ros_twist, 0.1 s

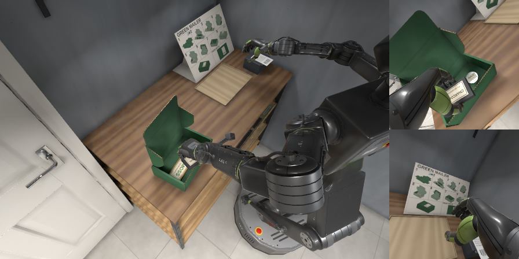R 615 55 1070, 36 28 -89, 93 -1 37, 45, tips 15 17 124, 21 76 125, 4 77 125, -12 77 122, -27 79 109. L 209 518 994, 1 0 -100, -95 -30 -1, 50, tips 14 -13 125, 21 -78 125, 4 -78 125, -13 -78 121, -27 -74 109. Base. Camera -174 673 1770, 53 -22 -82, -38 -93 0

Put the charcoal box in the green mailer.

right_twist: {linear: {x: 0.000, y: 0.000, z: 0.000}, angular: {x: 0.00, y: 0.00, z: 0.00}}
right_gripper: {position: 0.045}
right_thumb: {thumb_x: 0.000, thumb_y: 0.000, thumb_z: 0.000}
right_index: {index_x: 0.000, index_y: 0.000, index_z: 0.000}
right_middle: {middle_x: 0.000, middle_y: 0.000, middle_z: 0.000}
right_ring: {ring_x: 0.000, ring_y: 0.000, ring_z: 0.000}
right_little: {little_x: 0.000, little_y: 0.000, little_z: 0.000}
left_twist: {linear: {x: 0.044, y: 0.108, z: -0.012}, angular: {x: -0.02, y: 0.00, z: 1.05}}
left_gripper: {position: 0.035}
left_thumb: {thumb_x: 0.000, thumb_y: 0.000, thumb_z: 0.000}
left_index: {index_x: 0.000, index_y: 0.000, index_z: 0.000}
left_middle: {middle_x: 0.000, middle_y: 0.000, middle_z: 0.000}
left_ring: {ring_x: 0.000, ring_y: 0.000, ring_z: 0.000}
left_little: {little_x: 0.000, little_y: 0.000, little_z: 0.000}
cmd_vel: {linear: {x: 0.000, y: 0.000}, angular: {z: 0.00}}
